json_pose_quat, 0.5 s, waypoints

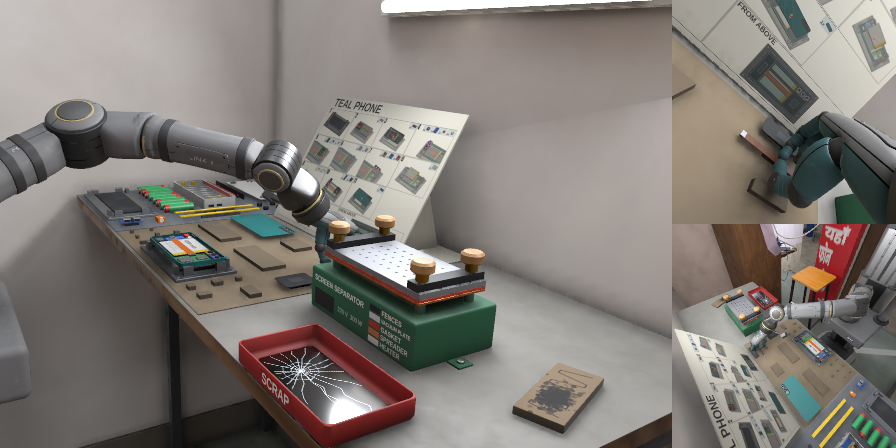R 656 -120 3, 7 -1 -100, 99 -14 7, 0, tips 14 31 90, 16 46 92, 5 37 60. Base. Camera 98 -946 353, 53 80 -26, 84 -54 4
{"arm": {"position": [0.656, -0.120, 0.003], "rotation": [0.026, 0.756, 0.654, 0.022], "gripper": 0.000, "thumb": [0.014, 0.031, 0.090], "index": [0.016, 0.046, 0.092], "middle": [0.005, 0.037, 0.060]}, "base": [0.000, 0.000, 0.000]}

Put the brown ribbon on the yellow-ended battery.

{"arm": {"position": [0.654, -0.118, 0.023], "thumb": [0.015, 0.033, 0.090], "index": [0.016, 0.044, 0.091], "middle": [0.005, 0.037, 0.059]}}
